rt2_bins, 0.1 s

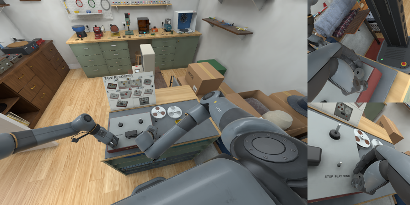R 404 -98 87, 0 0 -100, 75 -66 0, 13, tips 18 32 122, 24 58 123, 6 65 125, -14 43 56. L 439 163 83, 0 0 -100, 63 78 0, 36, tips 17 -21 124, 26 -73 125, 6 -72 124, -15 -72 121. Base. Head -19 49. Camera 127 -23 753, 62 -22 -75, -33 -94 0

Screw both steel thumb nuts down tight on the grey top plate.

0 128 128 128 128 128 119 255 128 128 128 129 129 128 128 128 128 128 128 128 128 128 128 128 128 128 161 128 128 128 128 128 128 128 128 128 128 128 128 128 128 128 128 128
